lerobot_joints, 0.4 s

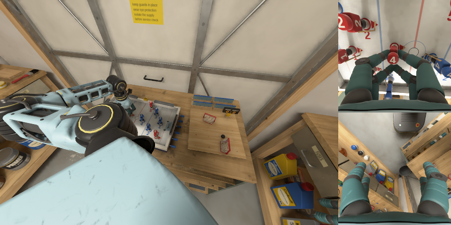R joints -18 134 35 127 -50 73 142, 356 -205 289, 0 0 -100, 0 100 0, 112, tips 19 -66 131, 19 66 131, -19 66 131, -19 -66 131. L joints 96 137 -112 117 -106 76 -70, 158 567 70, -1 6 -100, 60 -80 -6, 6, tips 19 9 129, 19 -13 130, -19 -6 130, -19 3 130. Torso joints 767. Base. Head 53 50. Camera 95 59 603, 38 52 -76, 80 -60 0
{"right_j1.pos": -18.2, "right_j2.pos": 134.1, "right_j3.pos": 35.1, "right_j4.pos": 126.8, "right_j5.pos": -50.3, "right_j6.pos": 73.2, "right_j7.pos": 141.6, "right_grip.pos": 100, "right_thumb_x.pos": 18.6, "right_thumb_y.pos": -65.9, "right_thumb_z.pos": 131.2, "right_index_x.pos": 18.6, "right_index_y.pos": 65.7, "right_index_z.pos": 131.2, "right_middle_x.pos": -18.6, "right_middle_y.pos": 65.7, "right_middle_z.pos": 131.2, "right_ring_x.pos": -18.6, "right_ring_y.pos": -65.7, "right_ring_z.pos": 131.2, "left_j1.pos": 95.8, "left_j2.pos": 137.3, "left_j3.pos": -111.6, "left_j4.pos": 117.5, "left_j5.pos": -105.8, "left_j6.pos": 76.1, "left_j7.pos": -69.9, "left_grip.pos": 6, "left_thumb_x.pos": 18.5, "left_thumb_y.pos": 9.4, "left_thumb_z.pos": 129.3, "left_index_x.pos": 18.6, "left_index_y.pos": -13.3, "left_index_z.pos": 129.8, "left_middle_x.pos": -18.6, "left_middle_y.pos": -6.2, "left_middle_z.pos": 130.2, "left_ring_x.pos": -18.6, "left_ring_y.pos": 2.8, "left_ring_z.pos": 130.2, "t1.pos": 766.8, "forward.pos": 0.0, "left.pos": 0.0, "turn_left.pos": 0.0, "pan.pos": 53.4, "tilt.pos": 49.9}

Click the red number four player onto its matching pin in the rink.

{"right_j1.pos": -18.6, "right_j2.pos": 135.0, "right_j3.pos": 35.8, "right_j4.pos": 126.4, "right_j5.pos": -49.7, "right_j6.pos": 73.2, "right_j7.pos": 141.8, "right_grip.pos": 100, "right_thumb_x.pos": 18.6, "right_thumb_y.pos": -65.8, "right_thumb_z.pos": 131.2, "right_index_x.pos": 18.6, "right_index_y.pos": 65.7, "right_index_z.pos": 131.2, "right_middle_x.pos": -18.6, "right_middle_y.pos": 65.7, "right_middle_z.pos": 131.2, "right_ring_x.pos": -18.6, "right_ring_y.pos": -65.7, "right_ring_z.pos": 131.2, "left_j1.pos": 93.9, "left_j2.pos": 135.2, "left_j3.pos": -113.5, "left_j4.pos": 115.5, "left_j5.pos": -104.9, "left_j6.pos": 73.0, "left_j7.pos": -69.7, "left_grip.pos": 0, "left_thumb_x.pos": 18.5, "left_thumb_y.pos": -18.4, "left_thumb_z.pos": 111.5, "left_index_x.pos": 18.6, "left_index_y.pos": 27.9, "left_index_z.pos": 98.8, "left_middle_x.pos": -18.6, "left_middle_y.pos": 33.7, "left_middle_z.pos": 95.2, "left_ring_x.pos": -18.6, "left_ring_y.pos": -36.9, "left_ring_z.pos": 92.8, "t1.pos": 765.4, "forward.pos": 0.0, "left.pos": 0.0, "turn_left.pos": 0.0, "pan.pos": 53.2, "tilt.pos": 50.0}
